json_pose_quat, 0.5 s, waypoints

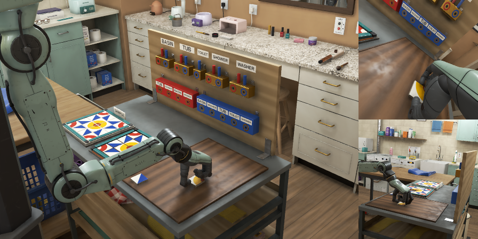R 540 -211 10, 2 0 -100, 94 -34 2, 25, tips 22 25 129, 22 86 131, 8 52 89, -13 48 80. Base. Camera -563 -786 893, 78 44 -45, 48 -88 -4
{"arm": {"position": [0.540, -0.211, 0.010], "rotation": [0.007, 0.817, 0.576, 0.008], "gripper": 0.025, "thumb": [0.022, 0.025, 0.129], "index": [0.022, 0.086, 0.131], "middle": [0.008, 0.052, 0.089], "ring": [-0.013, 0.048, 0.080]}, "base": [0.000, 0.000, 0.000]}

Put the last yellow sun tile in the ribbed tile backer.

{"arm": {"position": [0.540, -0.208, 0.026], "gripper": 0.010, "thumb": [0.022, 0.035, 0.127], "index": [0.024, 0.078, 0.127], "middle": [0.008, 0.052, 0.081], "ring": [-0.013, 0.049, 0.074]}, "base": [0.000, 0.000, 0.001]}
